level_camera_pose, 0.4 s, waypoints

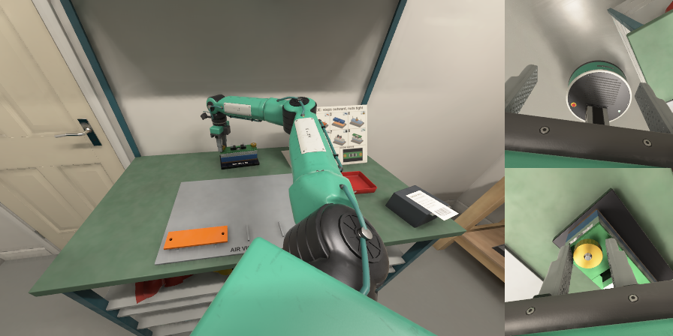R -149 410 747, 0 100 0, 31 0 95, 37. L -633 183 60, 0 100 0, 53 0 85, 110. Base. Head -58 36. Camera 509, 0 59 81, 100 0 0
R463603437500600500531500595037 L342546265500600500553500585110 B500500500 E500500

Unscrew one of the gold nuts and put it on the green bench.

R463603437500600500533500595000
